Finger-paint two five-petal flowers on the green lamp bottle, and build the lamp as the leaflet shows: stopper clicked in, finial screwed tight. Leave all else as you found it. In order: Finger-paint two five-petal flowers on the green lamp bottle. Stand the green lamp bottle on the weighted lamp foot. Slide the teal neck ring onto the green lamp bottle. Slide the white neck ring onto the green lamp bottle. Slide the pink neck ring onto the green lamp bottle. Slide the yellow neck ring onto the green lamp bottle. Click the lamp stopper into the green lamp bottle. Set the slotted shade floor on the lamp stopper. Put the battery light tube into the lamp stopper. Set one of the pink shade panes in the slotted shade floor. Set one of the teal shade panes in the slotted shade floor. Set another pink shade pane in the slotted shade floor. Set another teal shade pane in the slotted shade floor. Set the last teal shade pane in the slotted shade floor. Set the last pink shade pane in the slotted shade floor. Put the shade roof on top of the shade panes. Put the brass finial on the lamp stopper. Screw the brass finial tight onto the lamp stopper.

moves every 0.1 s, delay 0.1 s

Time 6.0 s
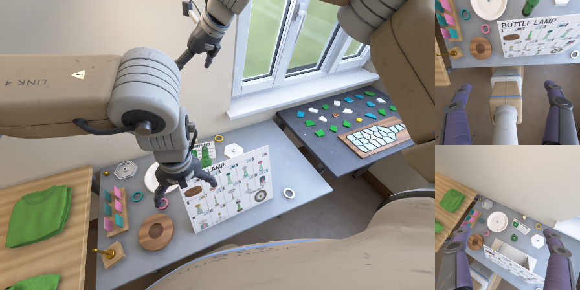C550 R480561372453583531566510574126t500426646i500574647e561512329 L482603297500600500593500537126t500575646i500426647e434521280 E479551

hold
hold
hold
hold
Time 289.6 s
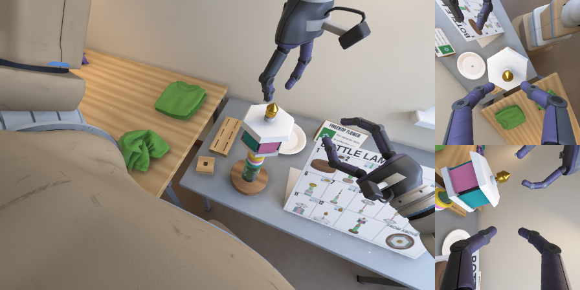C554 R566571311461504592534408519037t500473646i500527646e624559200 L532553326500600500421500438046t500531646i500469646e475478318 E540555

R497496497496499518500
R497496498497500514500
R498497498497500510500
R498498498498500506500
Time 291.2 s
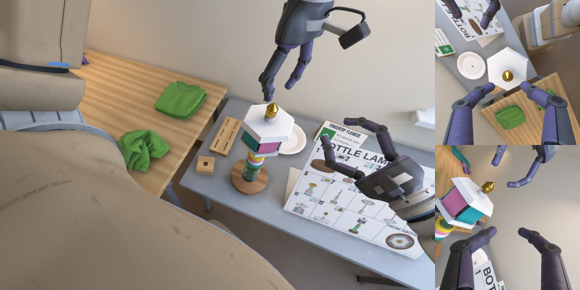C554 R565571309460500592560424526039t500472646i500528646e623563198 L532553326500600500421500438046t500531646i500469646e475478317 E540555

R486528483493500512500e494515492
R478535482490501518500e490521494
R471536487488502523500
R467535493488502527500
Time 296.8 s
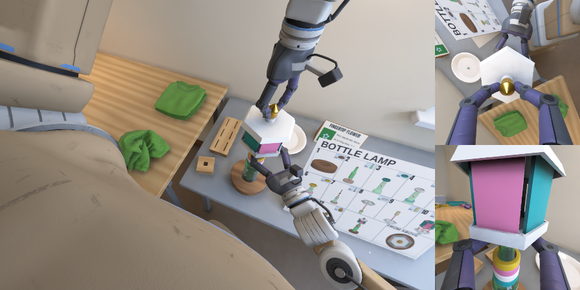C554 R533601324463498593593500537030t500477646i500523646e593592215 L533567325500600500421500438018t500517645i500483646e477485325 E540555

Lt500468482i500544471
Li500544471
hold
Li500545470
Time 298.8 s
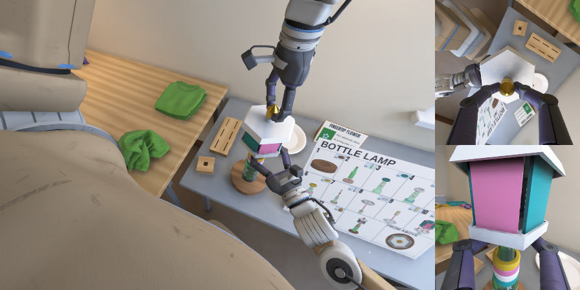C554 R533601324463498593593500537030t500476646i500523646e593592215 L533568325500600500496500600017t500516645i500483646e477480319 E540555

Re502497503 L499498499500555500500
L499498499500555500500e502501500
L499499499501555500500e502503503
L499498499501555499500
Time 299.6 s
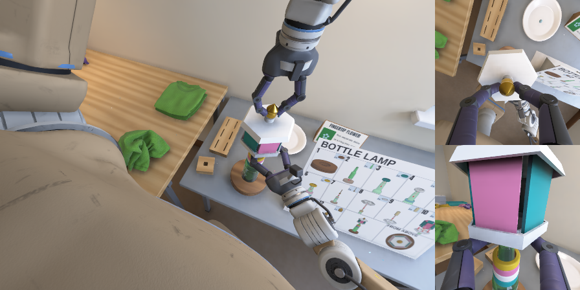C554 R533601324463498593593500537029t500476646i500522646e594591216 L533568325499600500599500487017t500516645i500483646e477479318 E540555

L499498498500556499500
L499498499500555500500e501501502
L499498499500555500500
L500498499500555500500e501501501
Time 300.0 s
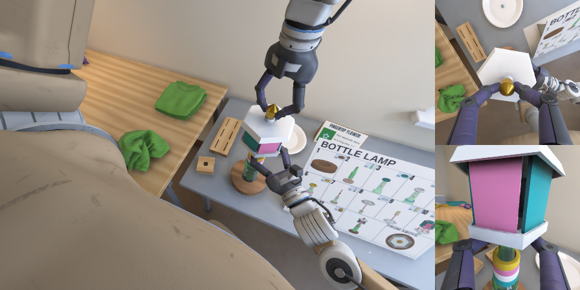C554 R533601324463498593593500537029t500476646i500522646e594592216 L533568325500600500565500424017t500516645i500483646e477480318 E540555

L499498499500556500500e501503502
L499498499500556499500
L499498499500556500500
L499498499500543500500
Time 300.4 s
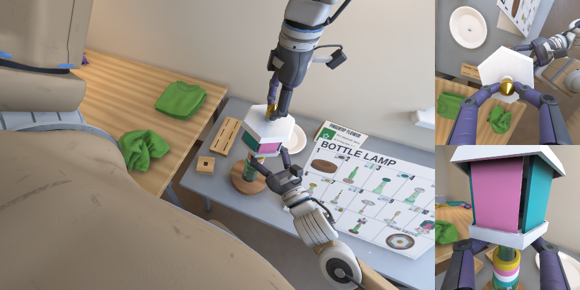C554 R533601324463498593593500537029t500477646i500523646e594591216 L532568325500600501477501403017t500516645i500483646e477478317 E540555

L500498499500521500500
hold
hold
hold
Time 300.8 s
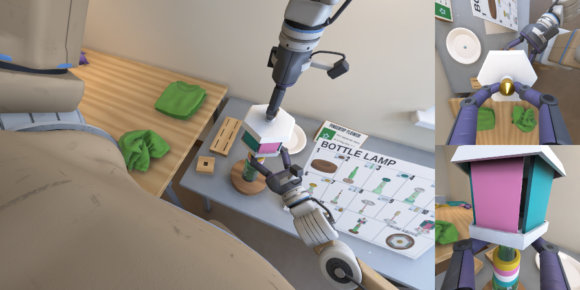C554 R533601324463498593593500537029t500477646i500523646e594591216 L533568325500600501460501408017t500516645i500483646e477478316 E540555

hold
L499497498
hold
L500497498
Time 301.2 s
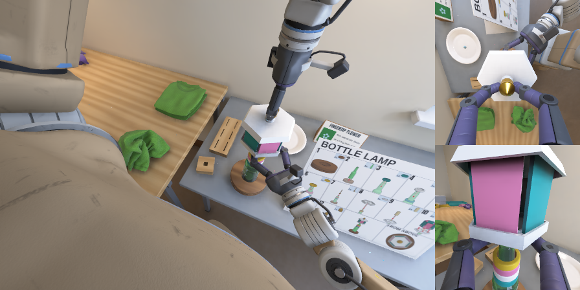C554 R533601324463498593593500537029t500477646i500523646e594591216 L532568325500600501460501408017t500516645i500483646e477478316 E540555

hold
hold
hold
Lt500484493i500525489
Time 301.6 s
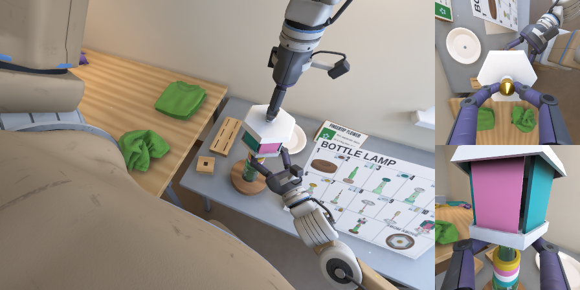C554 R533601323463498593593500537029t500477646i500523646e594591216 L533568325500600501460501408017t500516645i500483646e477478316 E540555

Lt500499500i500501500
Lt500502500i500498500
Lt500504500i500496500
Lt500506500i500495500
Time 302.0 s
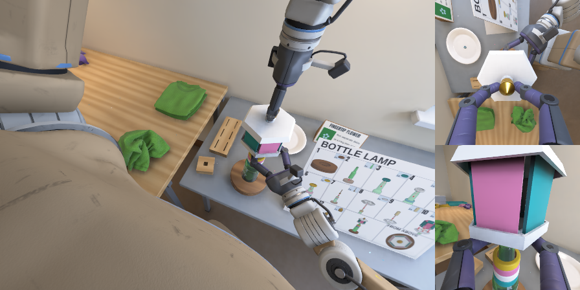C554 R533601323463498593593500537029t500477646i500523646e594591216 L533568325500600501460501408022t500519646i500480646e477478316 E540555

Lt500507500i500494500
Li500496500
hold
L499499499500488500500
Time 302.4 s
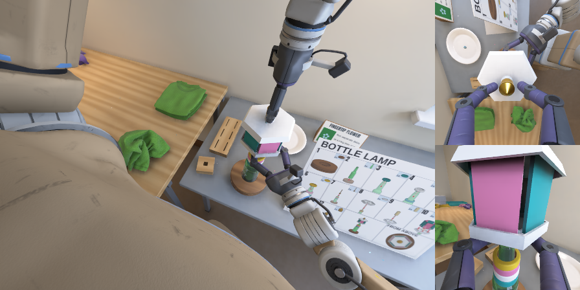C554 R533601324463498593593500537029t500477646i500523646e594591216 L533567325500600500460501408035t500526645i500475646e477478316 E540555

L499499499500466500500
L499499499500450500500
L499499499500446500500
L499499499500445500500
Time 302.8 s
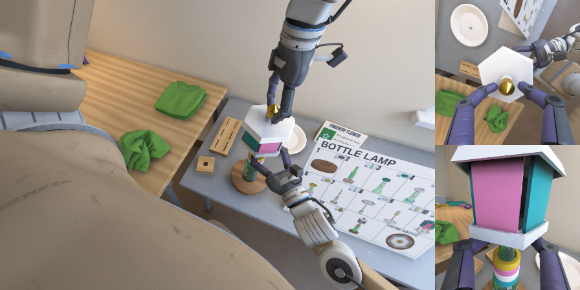C554 R533601324463498593593500537029t500477646i500523646e594591216 L533567325500600500522500402035t500526645i500475646e477480319 E540555

L499499499500443500500
L499499498500444500500
L499499499500445500500
L499499499500444500500
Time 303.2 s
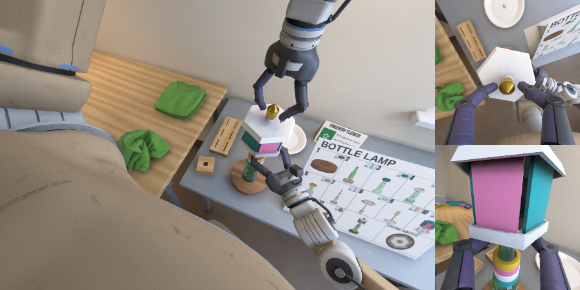C554 R533601324463498593593500537029t500477646i500523646e594591216 L533567325500600500587500451035t500526645i500475646e477484324 E540555

L500499499500444500500
L500499499500445500500
L499499498500445500500e503503501
L499499498500445500500e502499498
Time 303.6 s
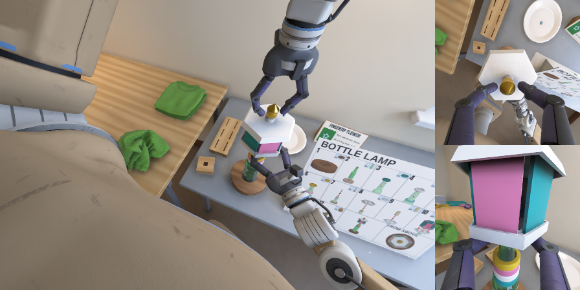C554 R533601324463498593593500537029t500477646i500523646e594591216 L533567325500600500595500531035t500526645i500475646e478487326 E540555

L499499498500445500500e502499498
L500498499500445500500
L500498499500445500500e503500499
L499499499500445500500
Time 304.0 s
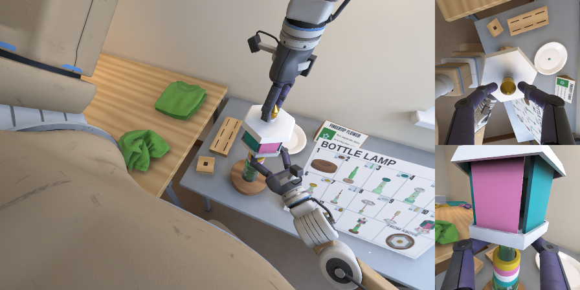C554 R533601324463498593593500537029t500477646i500523646e594591216 L533567325500600500542500591035t500526645i500475646e478487326 E540555

L499499499500444500500e502500498
L499499499500443500500
L499499498500444500500e502500499
L499499499500445500500
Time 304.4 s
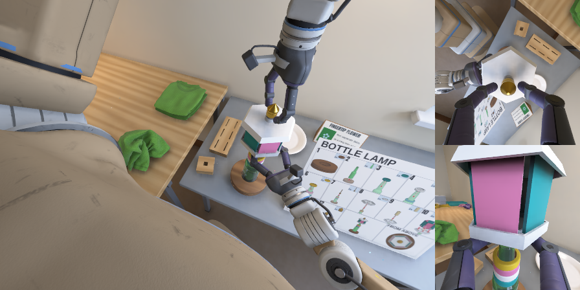C554 R533601324463498593593500537029t500477646i500523646e594591216 L533567325500600500471500596035t500526645i500475646e478487326 E540555

L499499499500445500500e501499499
L499499499499445500500e500498498
L499499499500445500500e501499498
L500498499500444500500e501501500
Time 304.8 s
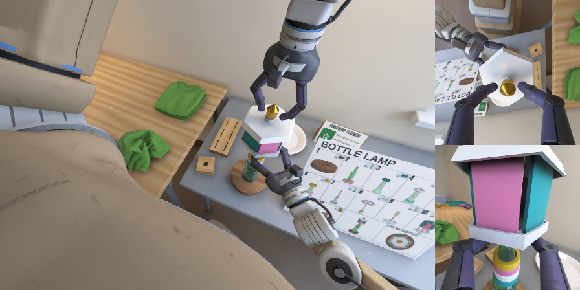C554 R533601324463498593593500537029t500477646i500523646e594591216 L533568325500600500410500543035t500526645i500475646e478486326 E540555

L499498499500445500500e501501500
L499499499500445499500
L499499499500444499500e501503502
L499499499500457500500
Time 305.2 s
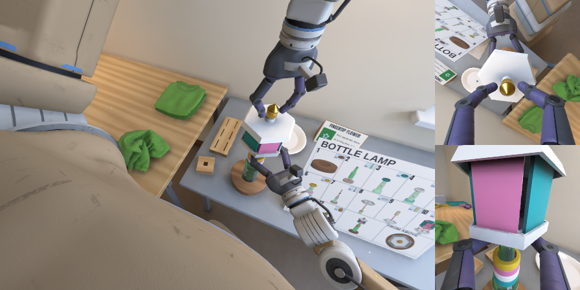C554 R533601324463498593593500537029t500477646i500523646e594591216 L533567325500600500411500454035t500526645i500475646e478487327 E540555

L500499499500478500500
L500500499
hold
hold
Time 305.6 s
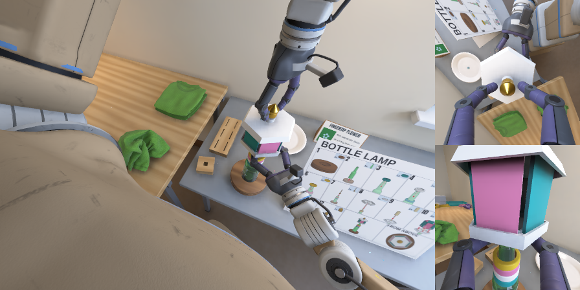C554 R533601324463498593593500537029t500477646i500523646e594591216 L533568325500600500422500438035t500526645i500475646e478487327 E540555

hold
Lt500490500i500510500
Lt500497500i500506499
Lt500486496i500522493
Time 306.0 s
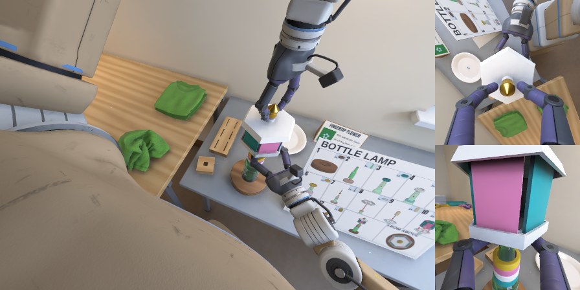C554 R533601324463498593593500537029t500477646i500523646e594591216 L533568325500600500422500438025t500521646i500480646e478487327 E540555

Lt500496500i500504500
Lt500498500i500503500
Lt500486495i500521491
Lt500474486i500539477
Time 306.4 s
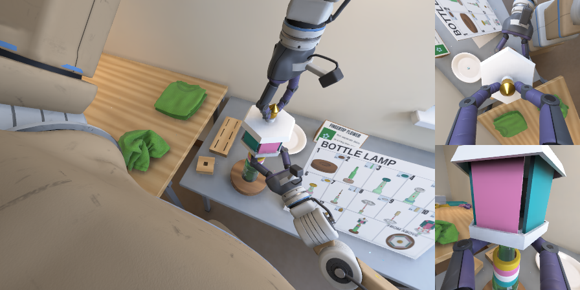C554 R533601324463498593593500537029t500477646i500523646e594591216 L533567325500600500421500438021t500519646i500482646e478487327 E540555

Lt500469482i500544470
L499498499500512500500t500470483i500543471e501496496
L499498499500534500500t500469483i500544471
L499498498500550500500
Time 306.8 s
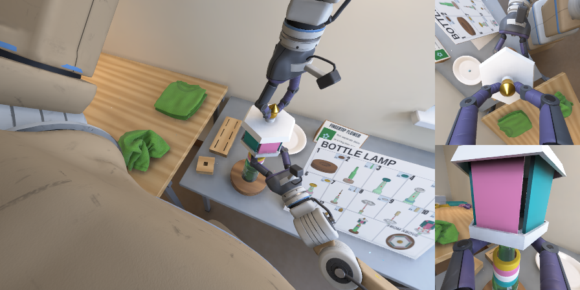C554 R533601323463498593593500537029t500477646i500523646e594591216 L533568325500600500409500458018t500517644i500483645e478486326 E540555

L499498499501555500500e500492491
L499498499501555500500
L499498499500556500500
L500498499500556500500e501492490
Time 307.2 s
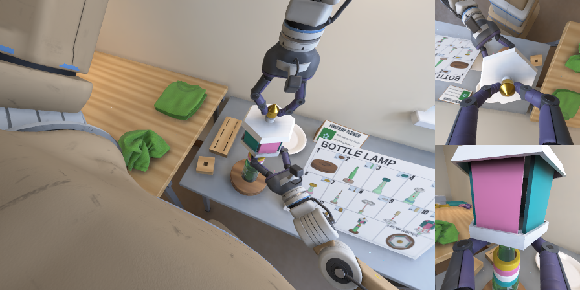C554 R533601324463498593593500537029t500477646i500523646e594591216 L533568325500600500407500538018t500517644i500483645e477483323 E540555

L500498499500555500500
L499497499500556500500
L499497499500555500500
L499498499501556500500e502498495
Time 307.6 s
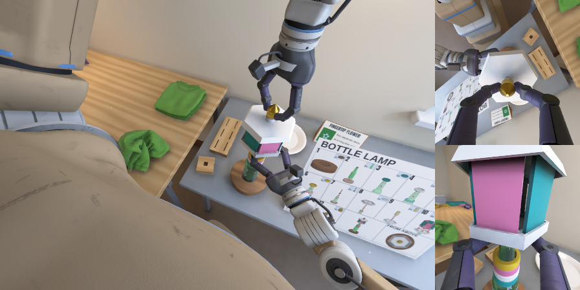C554 R533601324463498593593500537029t500477646i500523646e594591216 L533568325500600499455501590018t500518644i500484645e477480320 E540555

L499498498501555500500e502501500
L500497498500556500500
L500497499500555500500e502500499
L499497499501555500500e501502501
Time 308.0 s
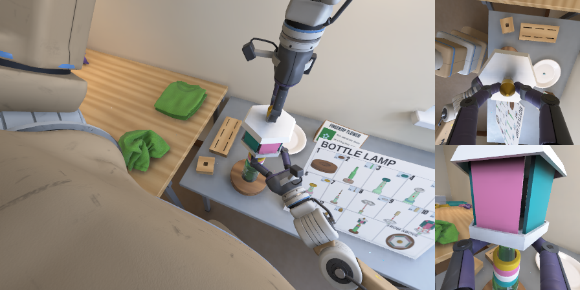C554 R533601323463498593593500537029t500477646i500523646e594591216 L533568325500600500535500594018t500518644i500484645e477480318 E540555

L499497499500557500500
L499497499500557500500e501500500
L500497498500556499500
L500497498500556499500e501500500
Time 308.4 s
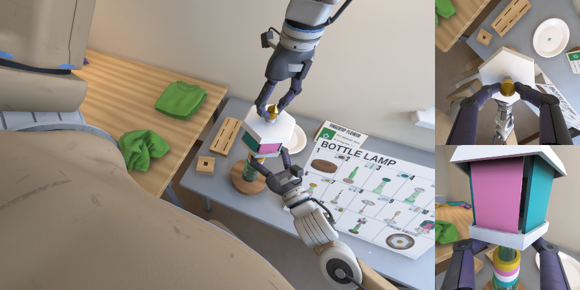C554 R533601323463498593593500537029t500477646i500523646e594591216 L533568325500600500596500527018t500518644i500484645e477480318 E540555

L499497499501556500500e502502501
L499497499501555500500
L499497499500555500500e501500500
L499497498500555500500e501502501
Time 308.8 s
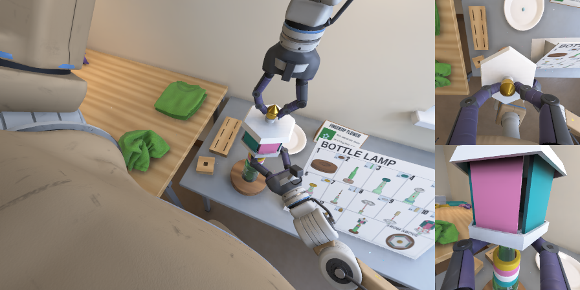C554 R533601323463498593593500537029t500477646i500523646e594591216 L533568325500600500586500448018t500518644i500484645e477480318 E540555

L499497499500557500500
L499497499500556500500e501501500
L499497498500555500500
L499497499500556500500
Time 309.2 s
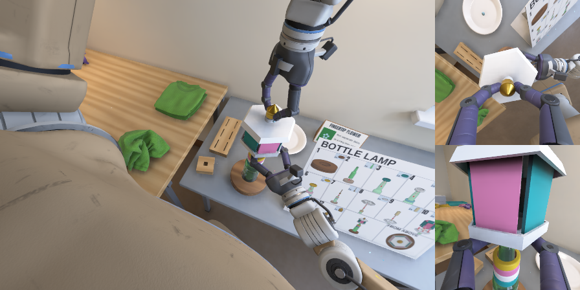C554 R533601323463498593593500537029t500477646i500523646e594591216 L533568325500600500518500402018t500517644i500484645e477479318 E540555

L499497499500555500500
L499497498500543500500
L499497499499520500500
L499497499499506500500
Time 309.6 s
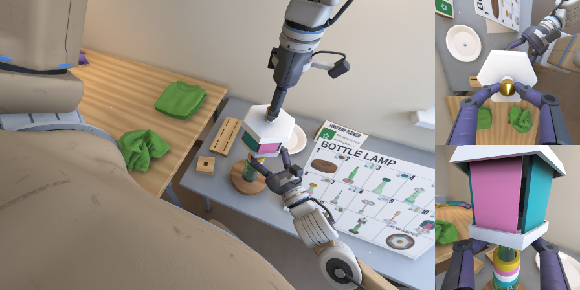C554 R533601323463498593593500537029t500477646i500523646e594591216 L533568325500600501461501408018t500517644i500484645e477477315 E540555

hold
hold
Lt500484493i500525488
Lt500499500i500501500
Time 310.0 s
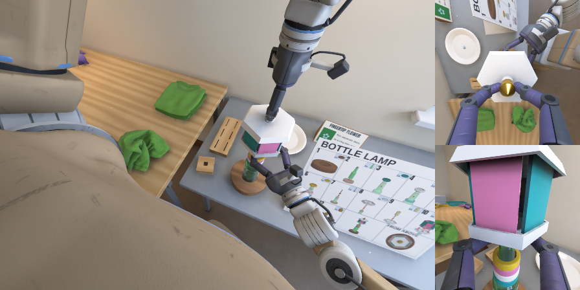C554 R533601323463498593593500537029t500477646i500523646e594591216 L533568325500600500459500409018t500518644i500483645e477477315 E540555

Lt500502500i500498500
Lt500504500i500496500
Lt500504500
Lt500503500
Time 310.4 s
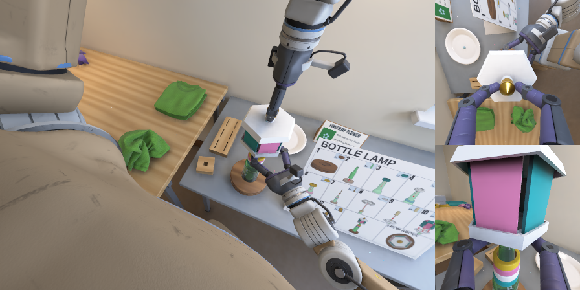C554 R533601324463498593593500537029t500477646i500523646e594591216 L533568325500600500460500409026t500522645i500479646e477477315 E540555

Lt500501500i500499500
Lt500499500
L500499499500487500500
L500499499500465500500t500499500i500498500
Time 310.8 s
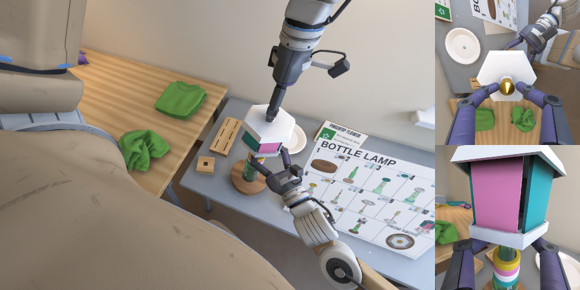C554 R533601324463498593593500537029t500477646i500523646e594591216 L533568325500600500466500406027t500522645i500478646e477477315 E540555

L499499499500450500500t500502500i500497500
L499498499500446500500t500503501
L499499499501445500500t500503501i500498501
L499499499501445500500t500502501
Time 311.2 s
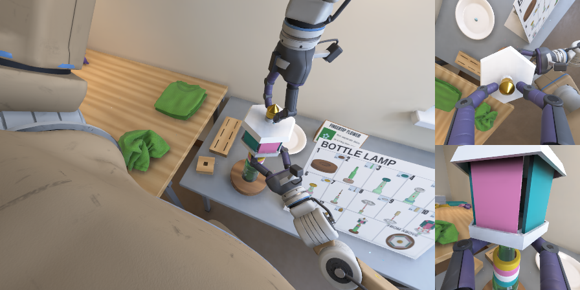C554 R533601324463498593593500537029t500477646i500523646e594591216 L533568325500600500542500409032t500524646i500476646e477480320 E540555

L499499498500445500500
L500499498500445500500t500501500
L500498499500445500500
L499499499500445500500
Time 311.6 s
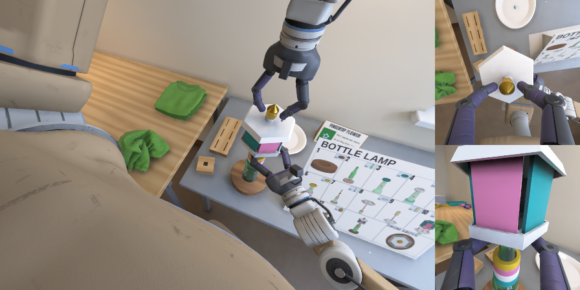C554 R533601324463498593593500537029t500477646i500523646e594591216 L533567325500600500595500470034t500526646i500475647e477484324 E540555

L499499499500445500500
L499499499500445500500
L499499499500445500500e503502501
L499499498500444500500e502499498
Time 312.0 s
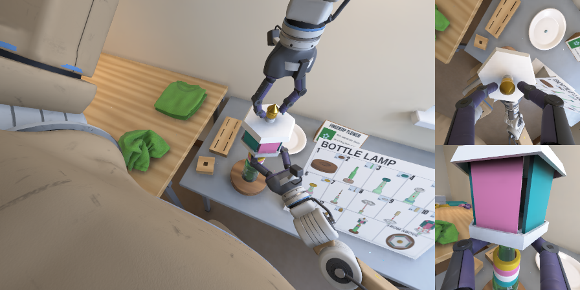C554 R533601324463498593593500537029t500477646i500523646e594591216 L533568325500600500587500549034t500526646i500475647e478487326 E540555

L499499498500443500500e502498497
L500499498500444500500
L500498499500444500500e502500499
L499499499500445500500
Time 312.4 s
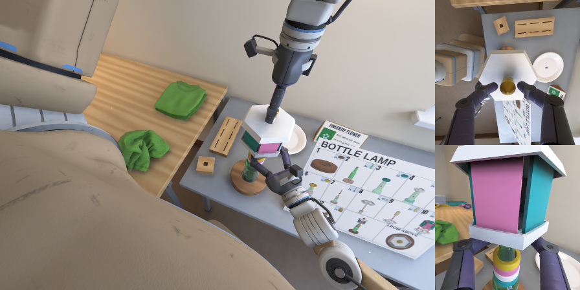C554 R533601324463498593593500537029t500477646i500523646e594591216 L533568325500600500522500598035t500526646i500475647e478487326 E540555

L499499499500445500500e501500499
L499499499499444500500
L499498499500445500500e501500499
L499499499500444500500e501500499
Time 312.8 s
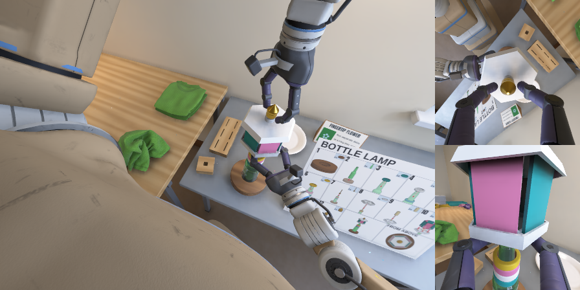C554 R533601324463498593593500537029t500477646i500523646e594591216 L533568325500600500452500588035t500526646i500475647e478487327 E540555

L499499498500444500500e501499499
L499499499500445500500e501500499
L499499499500445500500e501500499
L500499499500445499500e501501500
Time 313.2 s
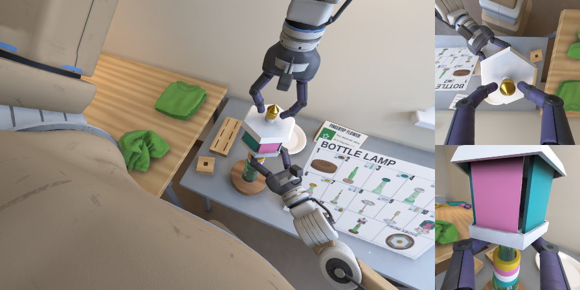C554 R533601324463498593593500537029t500477646i500523646e594591216 L533568325500600500401500514034t500526646i500475647e478486326 E540555

L499498499500444499500e501501501
L499498499500445500500
L499499499500457500500
L499500499500478500500
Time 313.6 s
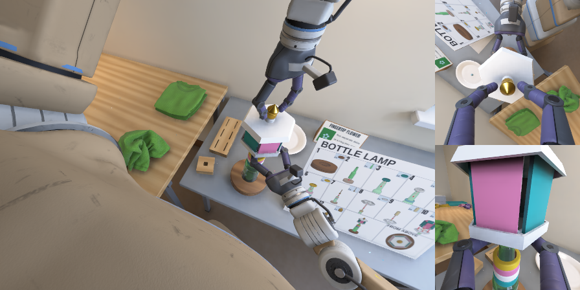C554 R533601324463498593593500537029t500477646i500523646e594591216 L533568325500600500415500447034t500526646i500475647e478487327 E540555

L499500499
hold
hold
L499499499
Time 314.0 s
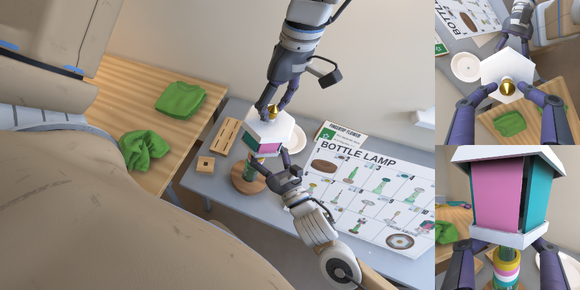C554 R533601324463498593593500537029t500477646i500523646e594591216 L533568325500600500422500438034t500526646i500475647e478488328 E540555

hold
hold
hold
L499499499
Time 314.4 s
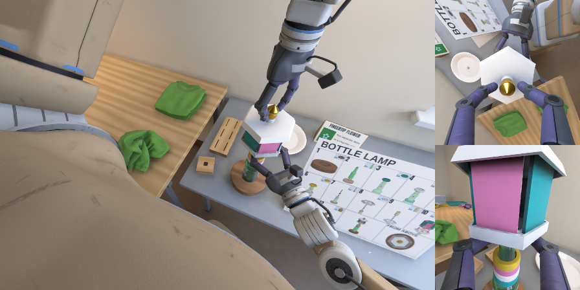C554 R533601324463498593593500537029t500477646i500523646e594591216 L533568325500600500422500438034t500526646i500475647e478488328 E540555

hold
hold
Lt500490500i500505500
hold
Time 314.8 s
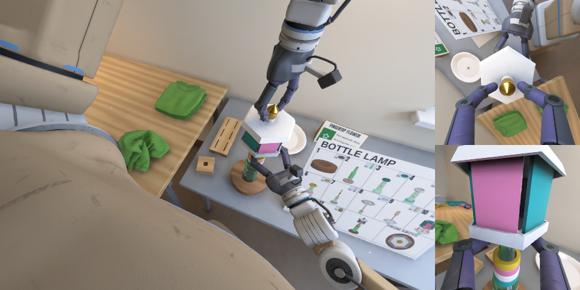C554 R533601324463498593593500537029t500477646i500523646e594591216 L533568325500600500422500438034t500526646i500475647e478488328 E540555

Lt500495500i500505500
Lt500501500i500506500
Lt500493498i500510497
Lt500479491i500527487
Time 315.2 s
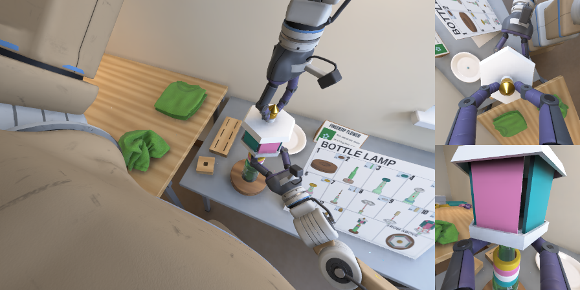C554 R533601324463498593593500537029t500477646i500523646e594591216 L533568325500600500422500438024t500520646i500480647e478488328 E540555

Lt500467483i500541475
Lt500467481i500543472
L499499498500512500500t500468482i500542473
L499499498500534500500t500470483i500542474e499494494
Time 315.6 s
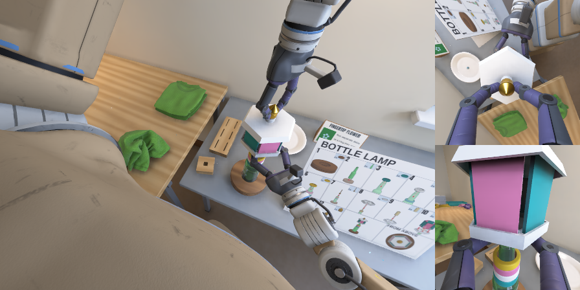C554 R533601324463498593593500537029t500477646i500523646e594591216 L533568325500600500418500443018t500516645i500482646e478488328 E540555

L499498499500551500500t500471484i500541475
L499498499500555500500
L500498499500555500500
L500498499500555500500e500491491
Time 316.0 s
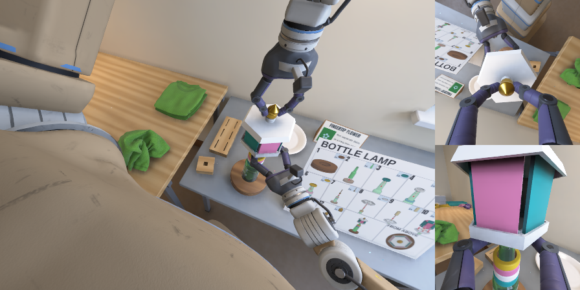C554 R533601323463498593593500537029t500477646i500523646e594591216 L532568325500600500400500508018t500516645i500482646e477486325 E540555

L499498499500555500500
L499498498500556500500
L499498498500556500500
L499498499501555500500e501492489
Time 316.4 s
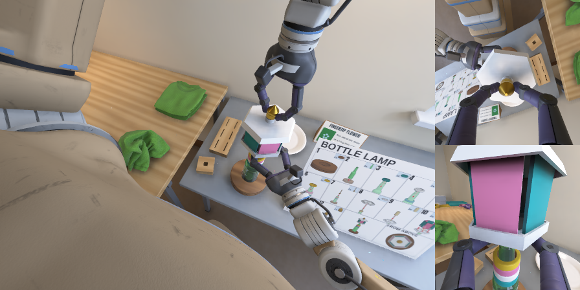C554 R533601323463498593593500537029t500477646i500523646e594591216 L533568325500600500447500585018t500516645i500482646e477482321 E540555

L499498499501555500500
L499498498500555500500e501498495
L499498499500556500500e501502501
L499498499500556500500
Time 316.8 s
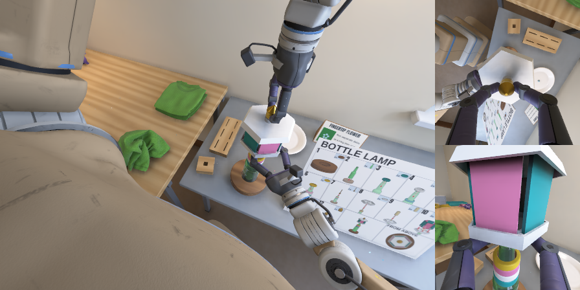C554 R533601323463498593593500537029t500477646i500523646e594591216 L533568325500600500526500597018t500516645i500482646e477480319 E540555

L499498499500555500500e502500500
L499498498500556500500e501501501
L499498499500556500500e501501501
L499498499501556500500e501501500
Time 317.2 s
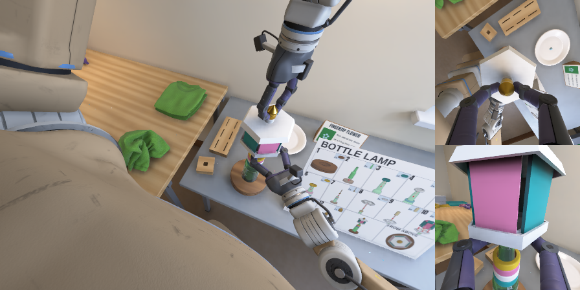C554 R533601323463498593593500537029t500477646i500523646e594591216 L533568325500600500589500546018t500516645i500482646e477480319 E540555

Ri500494499 L499498499501555499500
L499498499500555500500e501501500
L499498499500555500500e502502502
L499498499500556500500e501501501
